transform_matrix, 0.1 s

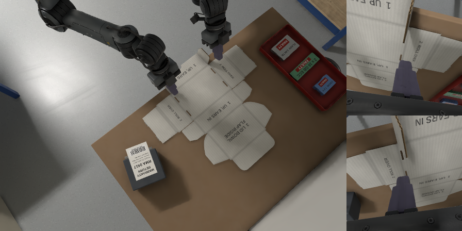R 502 -106 103, 42 8 -90, -1 100 8, 0. L 500 109 104, 42 -6 -90, -1 100 -7, 0. Base. Camera 730 -296 939, -18 15 -97, 63 78 0
right matrix: -0.908 -0.014 0.419 0.502 0.021 0.997 0.079 -0.106 -0.419 0.080 -0.905 0.103; gripper: 0.000
left matrix: -0.906 -0.008 0.423 0.500 -0.038 0.997 -0.063 0.109 -0.421 -0.073 -0.904 0.104; gripper: 0.000
base: 0.000 0.000 0.000

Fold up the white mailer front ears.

right matrix: -0.922 -0.011 0.387 0.542 0.003 0.999 0.036 -0.137 -0.388 0.034 -0.921 0.100
left matrix: -0.921 -0.010 0.389 0.539 -0.020 1.000 -0.022 0.141 -0.389 -0.028 -0.921 0.100
